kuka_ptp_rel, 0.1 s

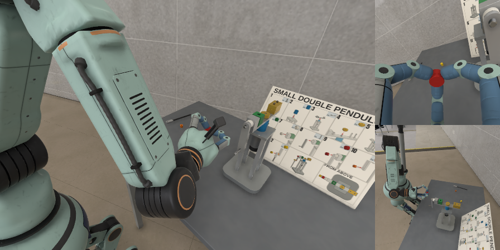R joints 63 18 129 96 88 -4, 375 -239 250, 92 36 -15, 8 -55 -83, 14, tips 0 -16 131, 12 6 132, -13 7 132. Torso joints 183. Base. Camera 38 -462 529, 61 56 -56, 69 -72 4

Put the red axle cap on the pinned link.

PTP_REL {A1 0.03, A2 0.09, A3 1.09, A4 5.88, A5 0.02, A6 -0.22}
GRIP(0.2)
